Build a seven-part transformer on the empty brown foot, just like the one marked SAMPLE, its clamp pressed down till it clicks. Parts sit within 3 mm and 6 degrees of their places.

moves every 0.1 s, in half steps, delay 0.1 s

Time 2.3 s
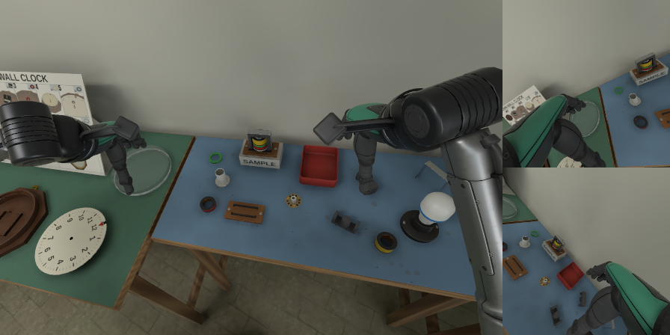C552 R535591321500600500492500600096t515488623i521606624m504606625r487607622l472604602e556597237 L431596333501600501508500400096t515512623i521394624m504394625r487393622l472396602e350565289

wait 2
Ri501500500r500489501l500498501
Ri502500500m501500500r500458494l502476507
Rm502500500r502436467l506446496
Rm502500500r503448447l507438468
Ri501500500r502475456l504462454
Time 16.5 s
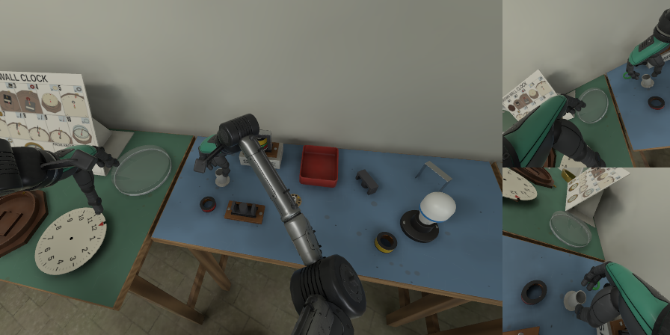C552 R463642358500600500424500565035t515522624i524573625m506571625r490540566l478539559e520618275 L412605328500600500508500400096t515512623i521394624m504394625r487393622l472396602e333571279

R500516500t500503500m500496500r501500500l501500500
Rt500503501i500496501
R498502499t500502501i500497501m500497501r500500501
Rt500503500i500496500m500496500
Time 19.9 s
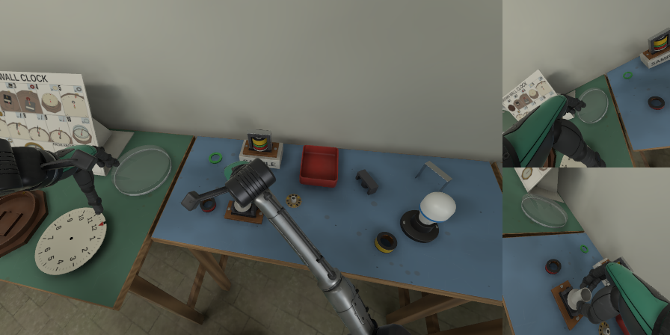C552 R480634331499600499470500595019t515529624i523564626m506564625r490543556l478541551e536622251 L412605328500600500508500400096t515512623i521394624m504394625r487393622l472396602e333571279

R501502498
hold
R500504500
R500504500
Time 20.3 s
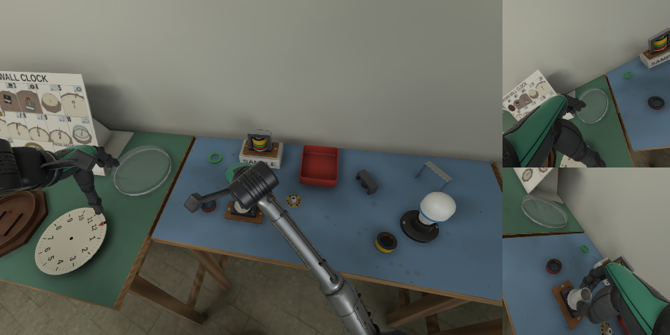C552 R480634331498600500470499595019t515529624i523564626m506564625r490543556l478541551e537622249 L412605328500600500508500400096t515512623i521394624m504394625r487393622l472396602e333571279

R500504500
R500504500
R500504500
hold
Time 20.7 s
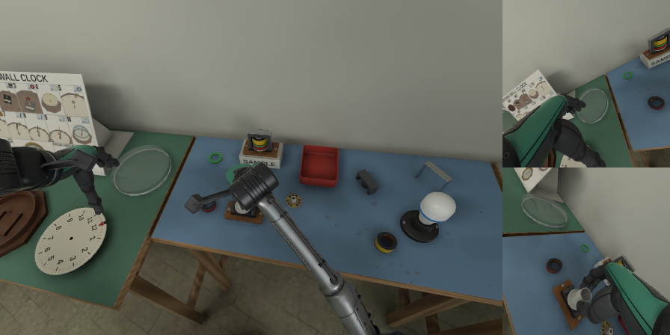C552 R480636331498600500470500595019t515529624i523564626m506564625r490543556l478541551e537622248 L412604328500600500508500400096t515512623i521394624m504394625r487393622l472396602e333571279

hold
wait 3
R500504500
R500512500
R500520500499500502500
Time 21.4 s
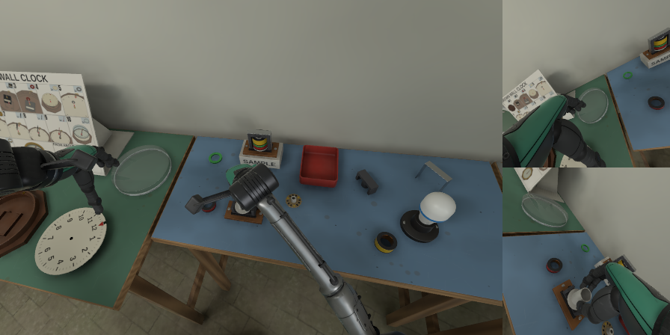C552 R480636331498600500470499595019t515529624i523564626m506564625r490543556l478541551e537623248 L412604328500600500508500400096t515512623i521394624m504394625r487393622l472396602e333571279

R501522498
R501516498
R500508500t500508498i499495498m500497499
R500504500t500503500i500498500m500499500
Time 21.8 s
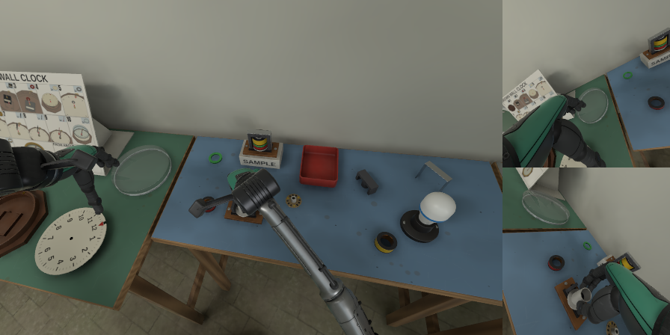C552 R480640331497600499470500595020t515529624i523564626m506564625r490543556l478541551e537623246 L412605328500600500508500400096t515512623i521394624m504394625r487393622l472396602e333571279

R500504500t500499500i500501500m500501500
Rt500499500i500502500m500501500
Rt500498500i500502500m500502500
Rt500498500i500503500m500503500
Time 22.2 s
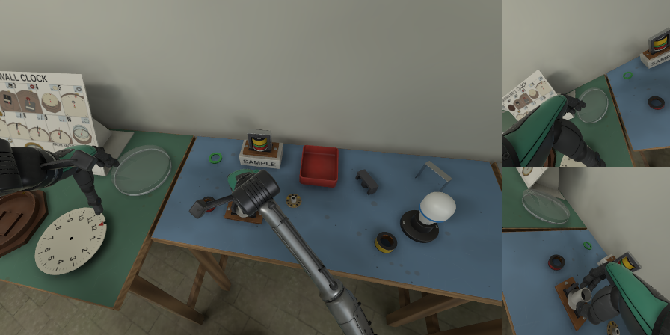C552 R480641331497600499470500595023t515527624i524566626m506565625r490543556l478541551e537623246 L412604328500600500508500400096t515512623i521394624m504394625r487393622l472396602e333571279

Rt500495500i500506500m500506500r500499501l500499501
Rt500495500i500506500m500506500r500499502l501498503
Rr500498506l501498505
Rt500499500i500499500m501500500r500499504
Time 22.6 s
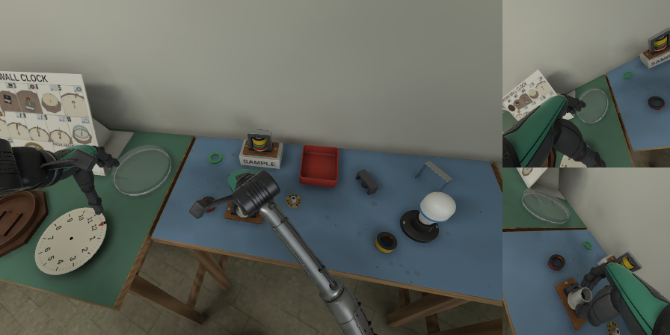C552 R480641331497600499470500595034t515523625i524572626m506571625r490542557l478540553e537623246 L412605328500600500508500400096t515512623i521394624m504394625r487393622l472396602e333571279

R498490499t500495500i500504500m500504500r500497504 L496494499
R498480499t500490500i500510500m500510500r500498503l500500502 L490488500
R489468502500502500500r500499503 L478472499e485482487
R473462508501506498500r500500502l500500502 L465458497
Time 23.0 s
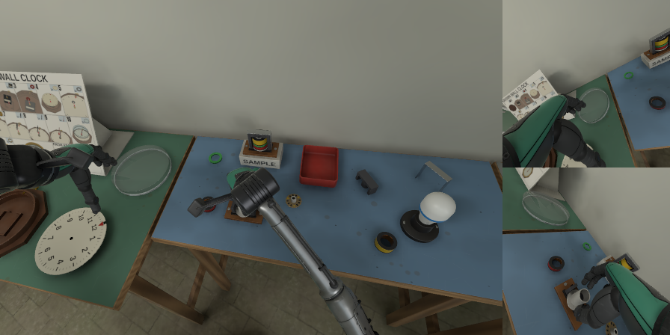C552 R480638331497600499470500595047t515516625i524578626m506578625r490539563l479539557e537623247 L411603328500600500508500400096t515512623i521394624m504394625r487393622l472396602e332570278

R441474517500516497500r500500502 L456446496
R410502527500524497500r500500502l500500502 L452444495498500499500
R399520529501526496500r500501501 L460452498
R408528526502522497500r500501501 L473468500
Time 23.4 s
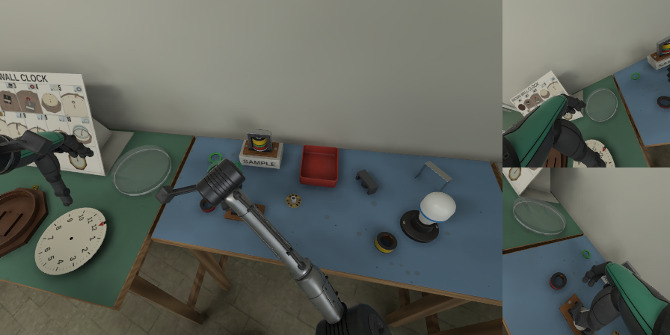C552 R466636335498600499481500598054t515512624i524582626m506582625r490539565l478539559e528625258 L402592327500600500508500400096t515512623i521394624m504394625r487393622l472396602e327566273

R438532518502516497500 L488484499
R466534510501510498500
R488528504 L501498498
R494520501
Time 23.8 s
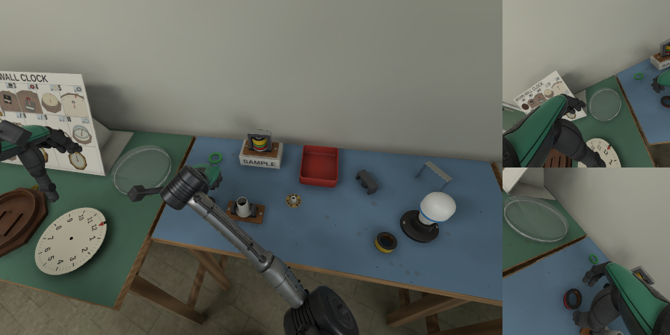C552 R455642338500600500492500600055t515512624i524582626m506582625r490540566l478539559e516629264 L400589327500600500508500400096t515512623i521394624m504394625r487393622l472396602e325565271

hold
hold
hold
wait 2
R500508500
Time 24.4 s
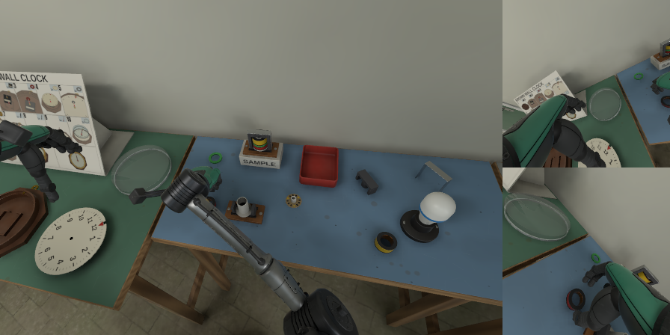C552 R455644338500600500492500600055t515512624i524582626m506582625r490540566l478539559e516629263 L400589327500600500508500400096t515512623i521394624m504394625r487393622l472396602e325565271

R500518500t500505500i500498500m500498500r500500499l501500500
R500528500t500502500r499500500
R500528500t500503500r499500500
R501522498t500507499i500496499m500496499r500500498l500500498
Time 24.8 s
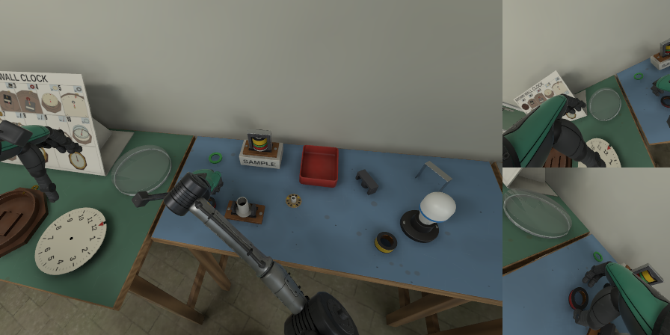C552 R455647338500600500492500600051t515515625i524581626m506580625r490540566l479539559e516630262 L400589327500600500508500400096t515512623i521394624m504394625r487393622l472396602e325565271

R501512498t500504500i500495500m500495500r500500501l500500501
Rt500504500i500495500l500500501
Rt500503500i500496500m500496500r500500501
Rt500504500i500495500m500495500
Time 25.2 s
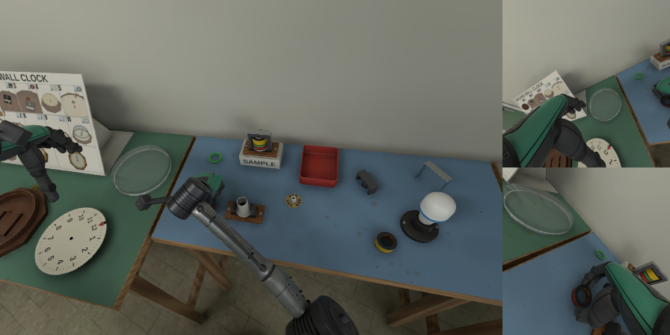C552 R455650338500600500492500600041t515519624i524575625m506575625r490540566l478539560e517630261 L400589327500600500508500400096t515512623i521394624m504394625r487393622l472396602e325565271

Rt500499500i500495500
R500500500i500501500m500499500
Rt500505499i500499499l500500499
Rt501511498i500498499m500499499r500501498l501500497
Rt501513498i499494499m500496499r500500497
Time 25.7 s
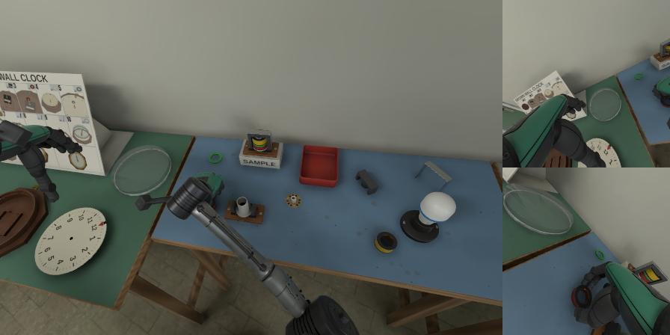C552 R455650338500600500492500600039t515519624i524574625m506572625r490540566l478539560e517630261 L400589327500600500508500400096t515512623i521394624m504394625r487393622l472396602e325565271

Rt501510498m500495498r500500497
Ri499493499m500494498r500500497l501500497
R498498499m500494499r500500497
R498490499t500510498m500495499r500500497
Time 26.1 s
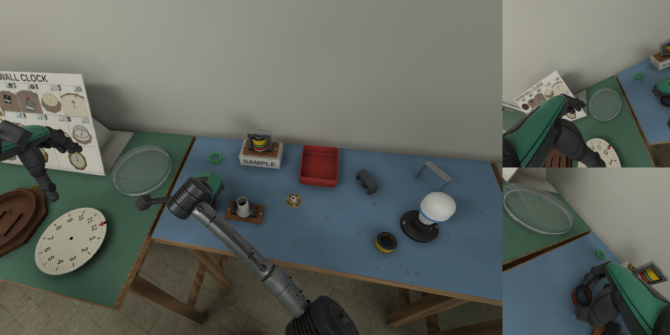C552 R455650338500600500492500600036t515521624i524573625m506572624r490540563l479539556e517631261 L400589327500600500508500400096t515512623i521394624m504394625r487393622l472396602e325565271

R500478500r500500497l500500498
R503456500
R511438495r500501497l500500498
R534424490
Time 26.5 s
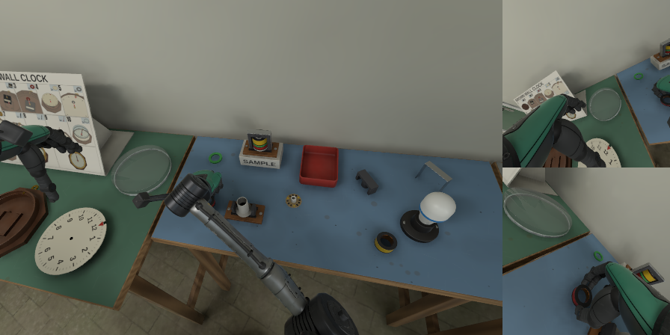C552 R455648338500600500492500600036t515521624i524573625m506572625r490540560l479539554e516630262 L400589327500600500508500400096t515512623i521394624m504394625r487393622l472396602e325565271

R560424484
R581440476499498502500r500501499l500501499
R587464474
R581484476
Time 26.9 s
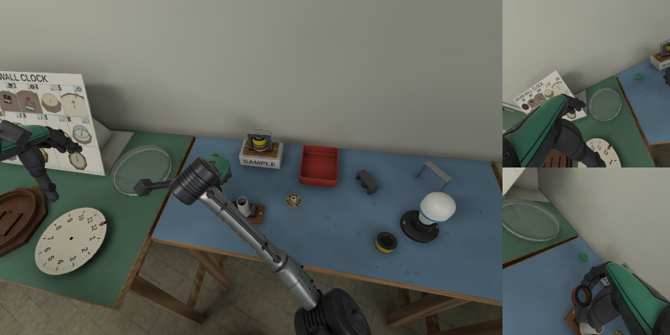C552 R465632335500600500491500600036t515521624i524573625m506572625r490541557l479540552e522627262 L400589327500600500508500400096t515512623i521394624m504394625r487393622l472396602e325565271

R567498481500500500500r499501499l500501499
R544510487
R525518493
R510516497
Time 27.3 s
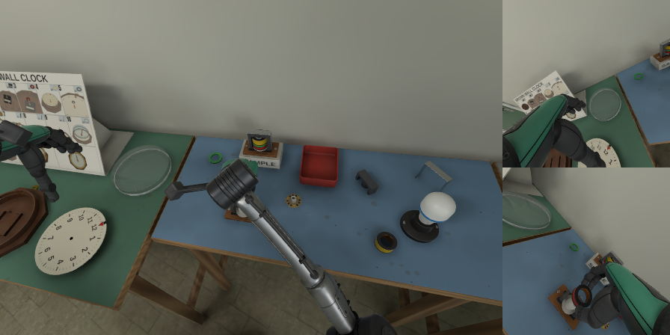C552 R479631332499600500491499600036t515521624i524573625m506572625r490542556l478541551e532625253 L400589327500600500508500400096t515512623i521394624m504394625r487393622l472396602e325565271

R503510500
R500504500
R500502500
hold
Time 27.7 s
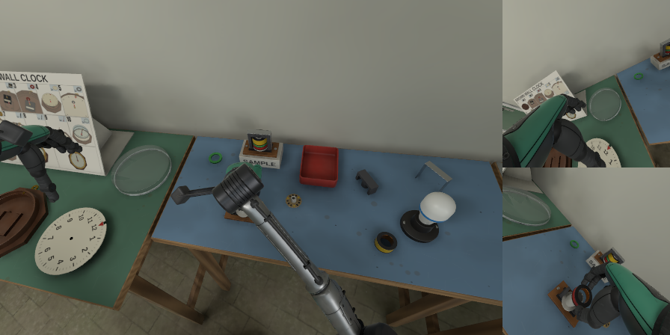C552 R480633331499600500491500600036t515521624i524573625m506572625r490542556l478541551e533625251 L400589327500600500508500400096t515512623i521394624m504394625r487393622l472396602e325565271

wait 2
R498502499
R500506497
R500508497
R500506500
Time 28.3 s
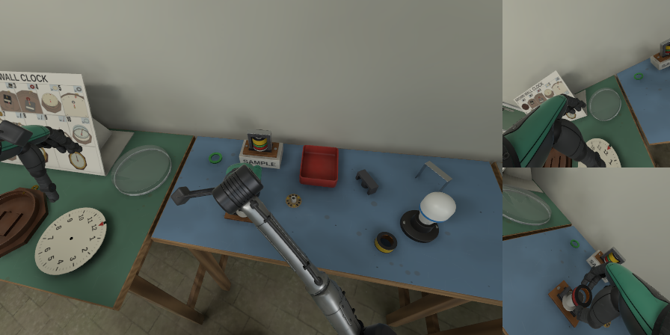C552 R480634331500600500491500600036t515521624i524573625m506572625r490542556l478541551e533625251 L400589327500600500508500400096t515512623i521394624m504394625r487393622l472396602e325565271

R500504500
R500504500
R500502500
R500504500
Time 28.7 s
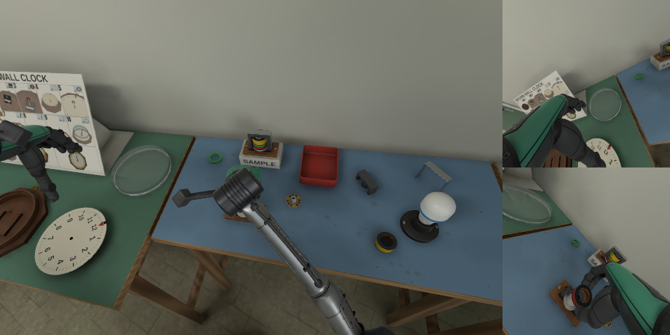C552 R480636331500600500491500600036t515521624i524573625m506572625r490542556l478541551e533625250 L400589327500600500508500400096t515512623i521394624m504394625r487393622l472396602e325565271

hold
hold
hold
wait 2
R500506500
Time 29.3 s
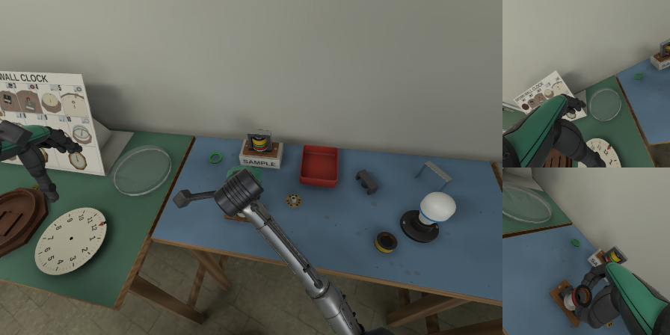C552 R480636331500600500491500600036t515521624i524573625m506572625r490542556l478541551e533625249 L400589327500600500508500400096t515512623i521394624m504394625r487393622l472396602e325565271

R500514500502498501500
R500524500
R500530500
R498532499
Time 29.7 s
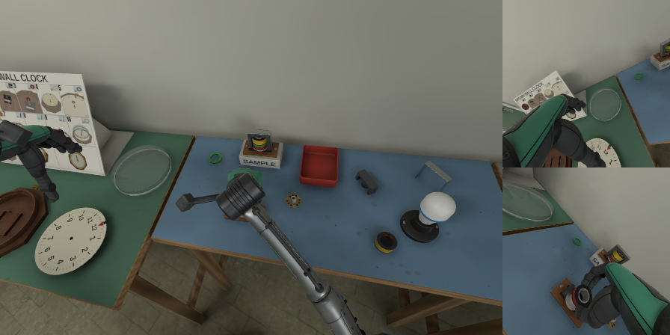C552 R480640331499600501490499599036t515521624i524573625m506572625r490542556l478541551e533626248 L400589327500600500508500400096t515512623i521394624m504394625r487393622l472396602e325565271

R500530497
R500520500
R500512500t501508499i500496499m500496499r500501500
R500504500t500503500i500499500m500499500
